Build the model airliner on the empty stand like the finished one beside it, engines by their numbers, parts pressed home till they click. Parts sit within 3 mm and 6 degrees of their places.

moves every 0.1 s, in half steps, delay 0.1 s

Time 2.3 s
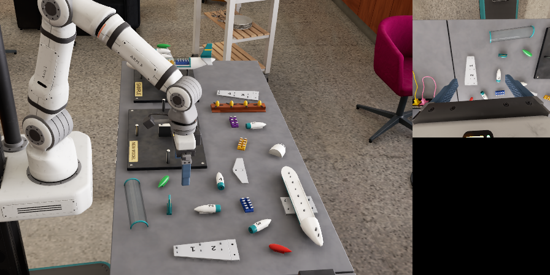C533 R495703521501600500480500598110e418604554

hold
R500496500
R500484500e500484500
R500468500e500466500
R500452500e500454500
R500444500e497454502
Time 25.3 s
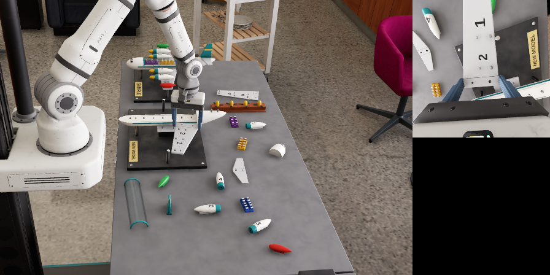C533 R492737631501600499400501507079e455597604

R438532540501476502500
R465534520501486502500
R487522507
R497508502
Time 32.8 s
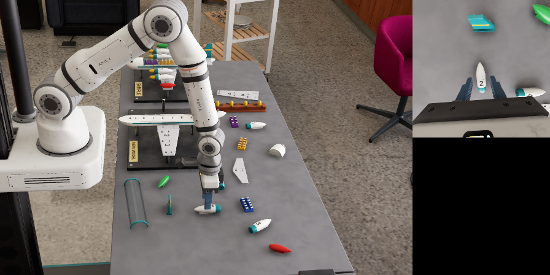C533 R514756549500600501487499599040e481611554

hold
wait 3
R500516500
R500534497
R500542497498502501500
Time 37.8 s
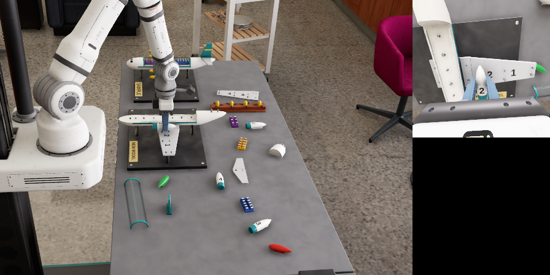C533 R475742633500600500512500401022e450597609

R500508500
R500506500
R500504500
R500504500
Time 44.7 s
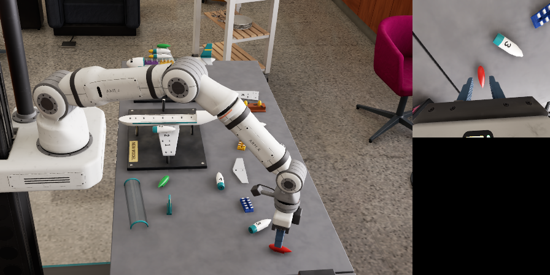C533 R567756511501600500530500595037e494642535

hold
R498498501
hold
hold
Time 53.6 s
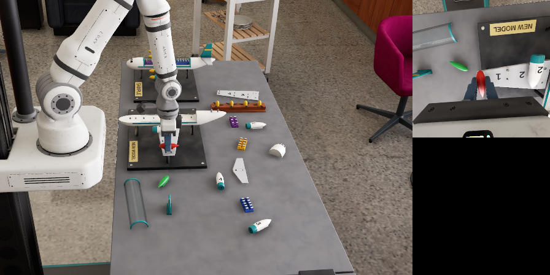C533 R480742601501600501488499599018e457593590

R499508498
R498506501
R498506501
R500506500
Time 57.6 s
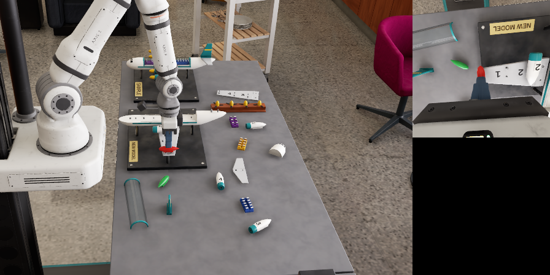C533 R481740601501600501488499599000e456592589

R498528501
R500536500
R499544498
hold
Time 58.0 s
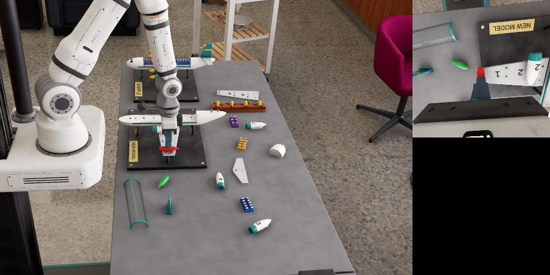C533 R481740601501600501488499599000e457592590

R506502501500500500510
R504502499498500501505
hold
R497502500500500500500
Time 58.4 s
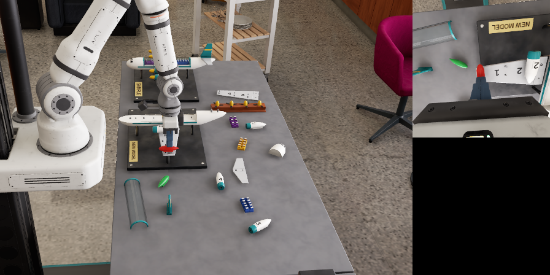C533 R482740602501600501488499599000e456592589

hold
hold
R496502498
R492504496
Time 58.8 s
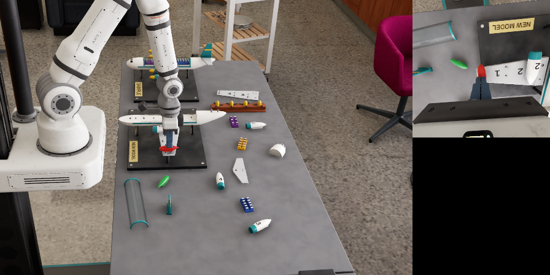C533 R482740602501600501488499599000e456592590

R495498496498500501500
R496494498498500501530
hold
hold
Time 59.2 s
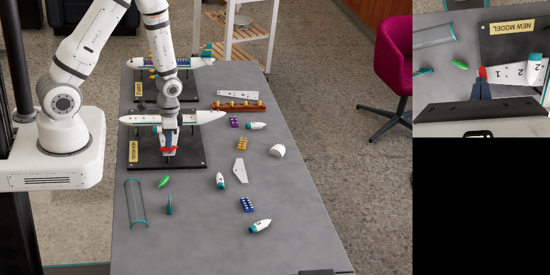C533 R481740601501600501488499599000e456592589

hold
hold
hold
hold
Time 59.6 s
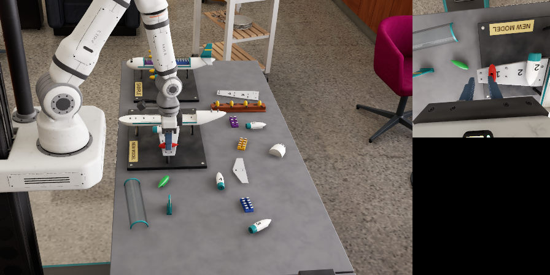C533 R481739601501600501488499599030e455592589

hold
hold
R499498498
R496500498
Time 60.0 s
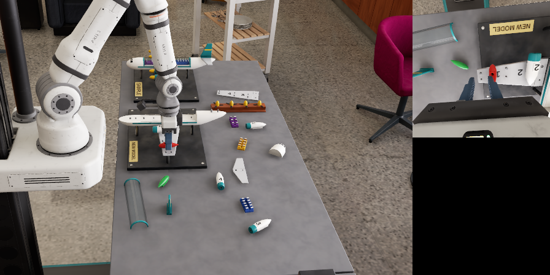C533 R481739601501600501488499599030e455592589

R496512498
R499526498
R500532500
R500528500500500500470
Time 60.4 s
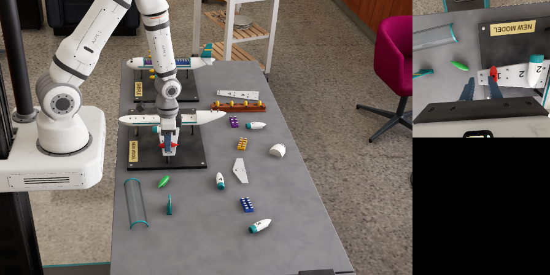C533 R480742601501600501488499599030e457593590

R498530501
hold
hold
R501528492
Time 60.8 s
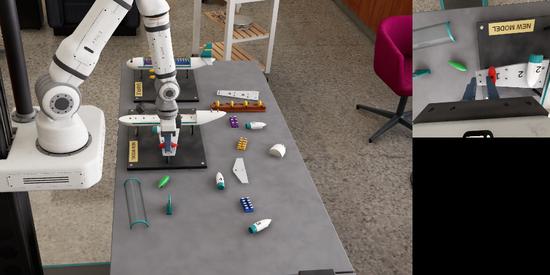C533 R480742602502600503488497599017e458593590

hold
R498502501502500499506
R497500500502500499500
hold
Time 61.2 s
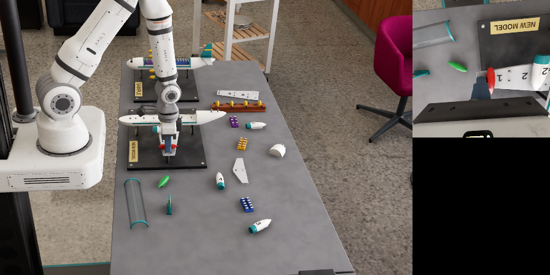C533 R480745601501600502488498599001e460595591

R500500500
hold
R500500500500500500508
hold
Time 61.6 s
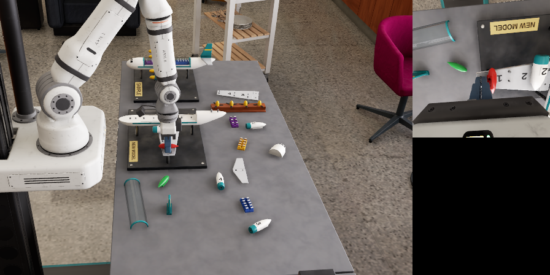C533 R480745601502600502488498599002e460595591

hold
R500492497
R500484497
R500474497
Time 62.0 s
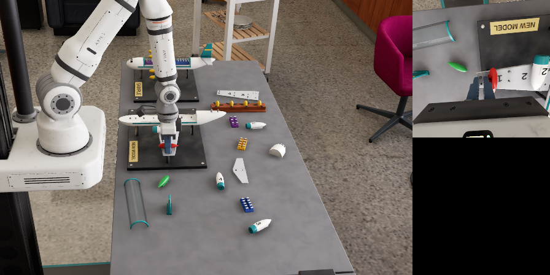C533 R480744601502600502488498599010e460595591

R497470500498502501540
R495470513497514502540
R487476527495526506540
R480484534490536507540
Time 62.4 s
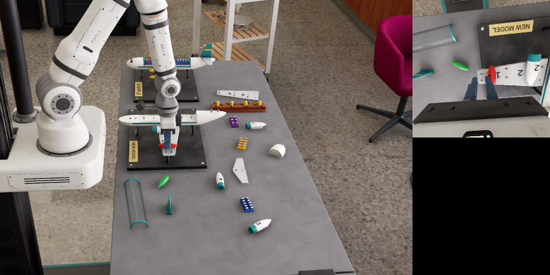C533 R480739602501600501492499600022e454591589

R475492530484542509540
R476496522480546507540
R479498515479548505533
R483498510477548499500
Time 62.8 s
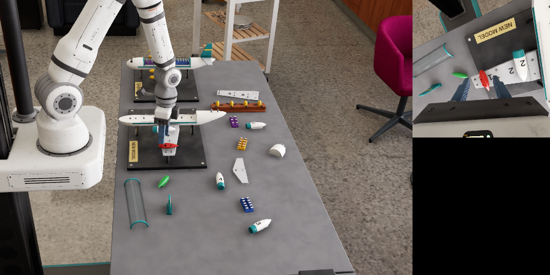C533 R475736608495600492519509598058e451591595

R486498505475550496500
R492498503473550493500
R496498501472550488500
R500500500471550484500
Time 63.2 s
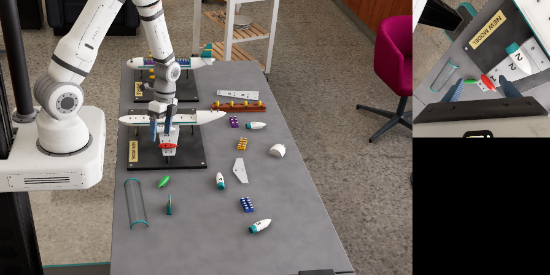C533 R472736609492597478551524583082e450593601

R504500499470548479500
R510500500470548475500
R514500502471546469500
R519500506472546464500
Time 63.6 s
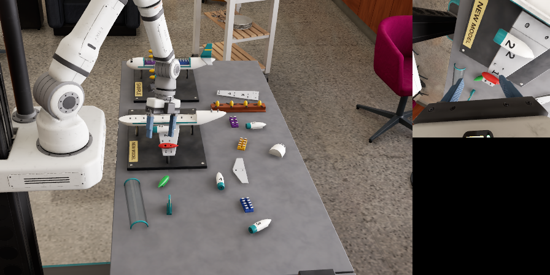C533 R473736609494592460579529554082e450596608

R523502508474542460500
R524506510476536460500
R521508512480530462500
R515512511485522472500
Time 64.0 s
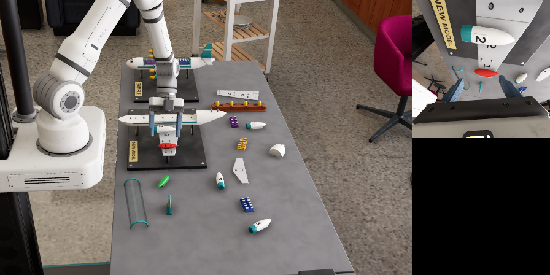C533 R477737611503583445596513524082e451602616

R509516506490514483500
R504512502
hold
R500500500500500500500
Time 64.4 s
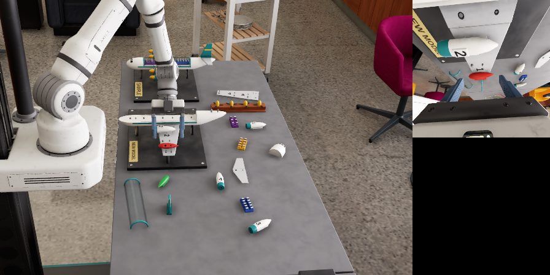C533 R480739612507578438599501512082e452607622

hold
hold
hold
hold
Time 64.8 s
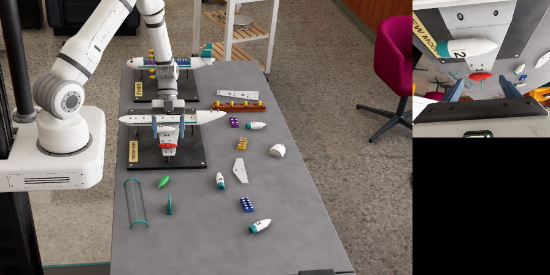C533 R480739612507578438599501512082e453607622

R500508493499498498500
R501518487499496498500
R502524482499496498500
R502524482
R500520483500498500500
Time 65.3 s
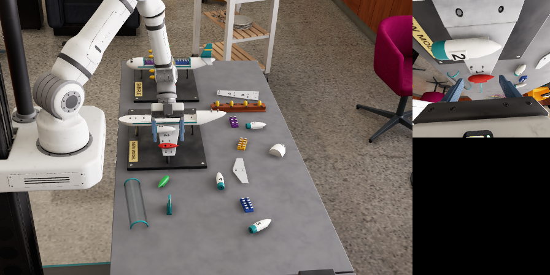C533 R480742610509577437599500514082e454609623

R501514487500498500495
R501506494
hold
hold
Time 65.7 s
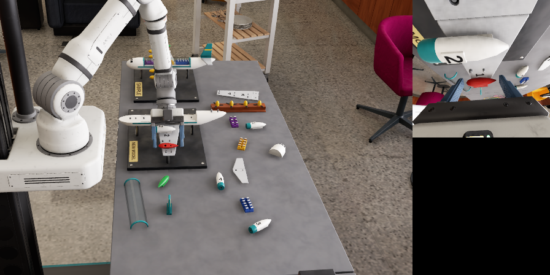C533 R480745607510577437599500515081e456611624

R500500500500500500495
hold
R500500500500500500495
hold
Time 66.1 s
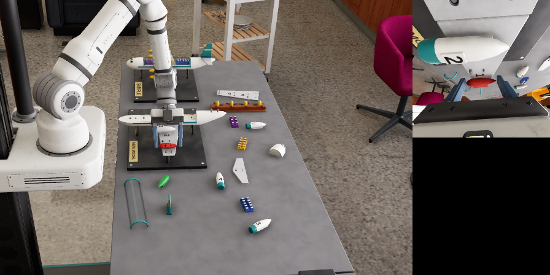C533 R480745607510577437599500515072e456611624

R500500500500500500495
hold
R500498500500500500495
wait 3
R500486500505500504500
R500472500511500509500
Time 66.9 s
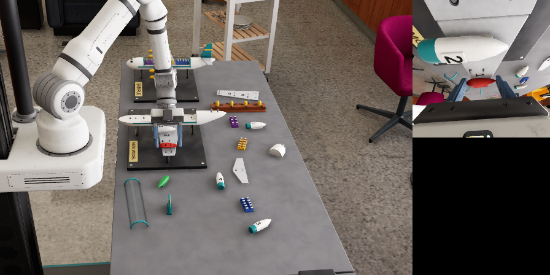C533 R480745608510577437599500515067e456611624

R498470501524502517500
R497478502533504525500
R498484504538506529500
R500488503540506528500
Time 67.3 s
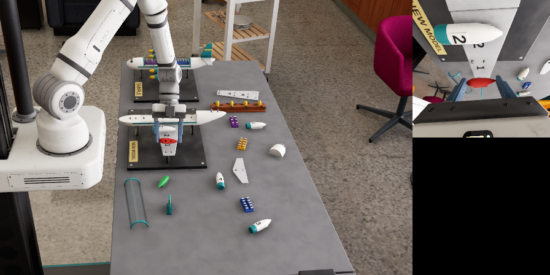C533 R480740608500586449599508515067e455603614

R498490504540508525500
R498492504539510524500
R498492504538510522500
R498494504540510521500
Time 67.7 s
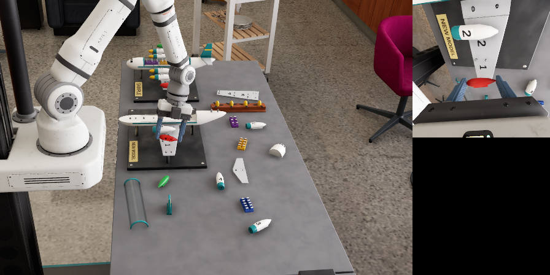C533 R480738609482595475597522514067e458598601

R498494504540512518500
R499496506542514517500
R499496506542516514500
R499496506544516510500
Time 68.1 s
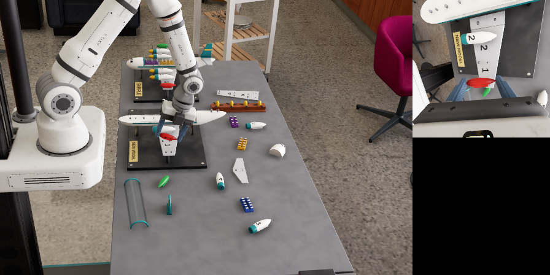C533 R480737609468595504594531513067e462597591

R499496506545516507500
R499496506545516505500
R501498504547516501500
R501498504548516498500
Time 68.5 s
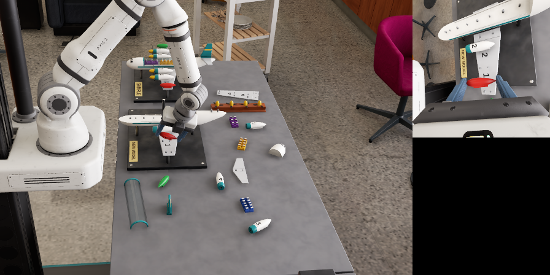C533 R480736610465587536594533512067e468599581

R501498504548516495500
R501500504549514492500
R501502504549512489500
R502502503549510487500
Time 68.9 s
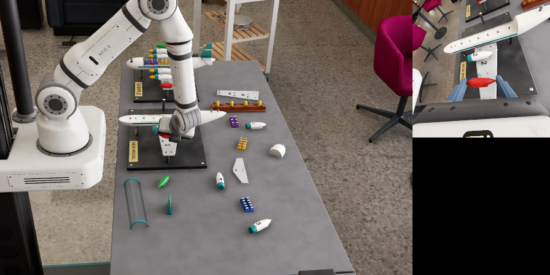C533 R480736611473570566596526512067e475604571

R502502503548510485500
R502504503549508482500
R500508503549506482500
R501512502546504482500
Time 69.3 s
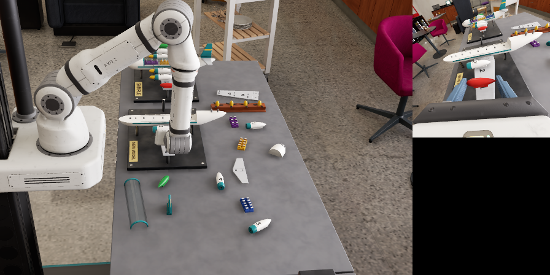C533 R480737611484546587599512512067e486617560

R500518500533502488500
R498520501520502493500
R497518502508500497500
R498516501
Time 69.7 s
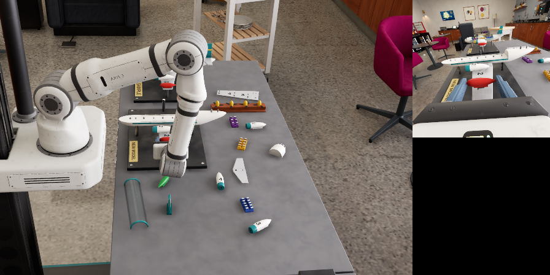C533 R480740612489524596599500512067e495634554

R500512500
R500510500
R500508500
R500506500
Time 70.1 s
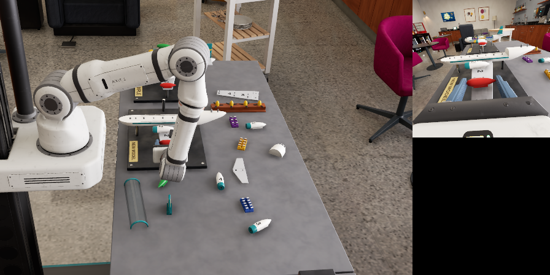C533 R480743612489523597599499512067e496637554

hold
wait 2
R500500500500500500513
hold
hold
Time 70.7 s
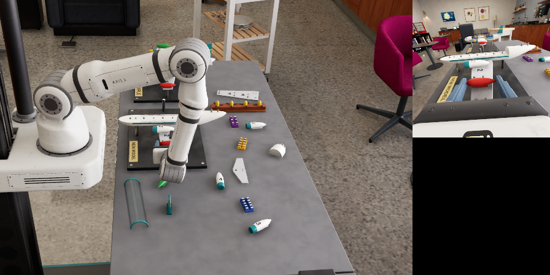C533 R480744612489523597599499512067e497638554

hold
hold
hold
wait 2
R500476500
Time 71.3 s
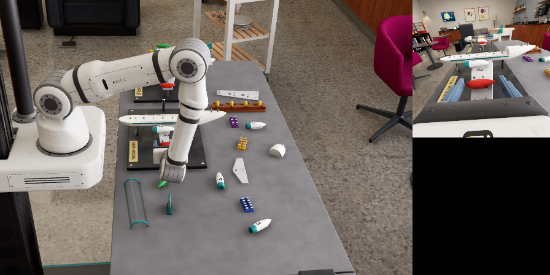C533 R480744612489523597599499512080e497638554

R494452502499498498500
R471440508492484496500
R446448514485466493460
R429464511477454489460
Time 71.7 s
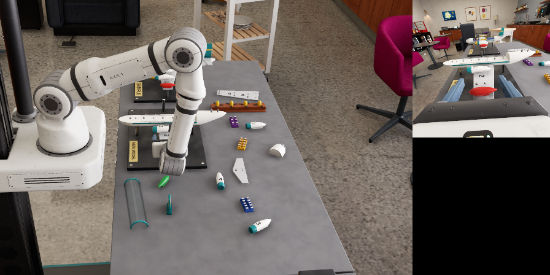C533 R478737612485526596599498516080e493629556

R421482503473448487460
R426494489470448485500
R439498480468448483461
R455502471468450476500
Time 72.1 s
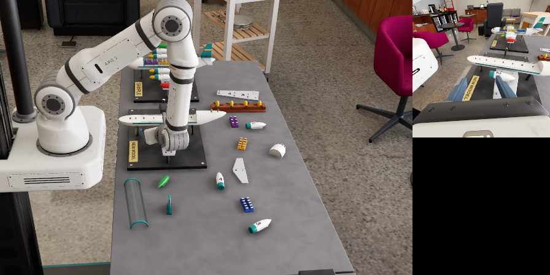C533 R463732613458544579587496548062e483613566

R468504466467450472500
R486506463469452468500
R502506462470454465500
R518508463472456461500
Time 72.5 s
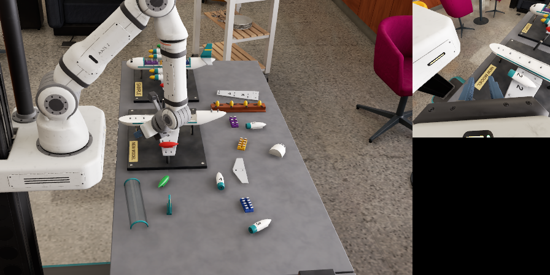C533 R456732607446568550565496576032e471601575

R531508468474456457500
R545506477477454455500
R554506486479454454500
R562508500482454451500
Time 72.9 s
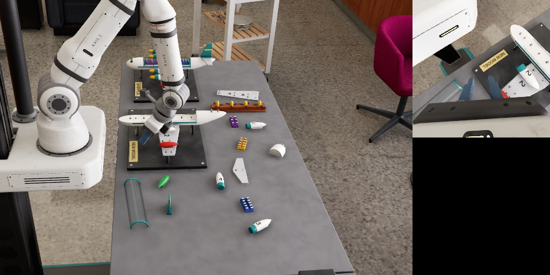C533 R462734600459589520537496593032e460593581

R565508515487452451500
R561508533493452456500
R550510543498454462500
R530516542499464474500
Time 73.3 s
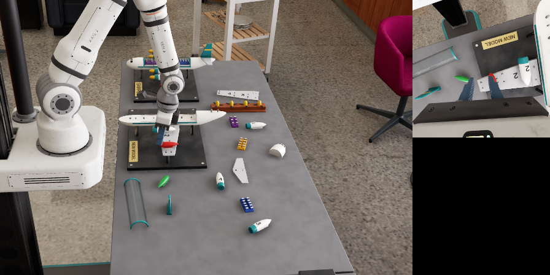C533 R475735603488599502503498600032e453590588

R513518532500474483500
R503512518500486493500
hold
R500500500
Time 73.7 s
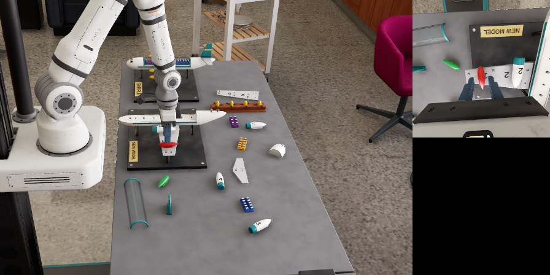C533 R479738610501600500483500598032e452591594

hold
hold
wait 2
R500516500
R502532499
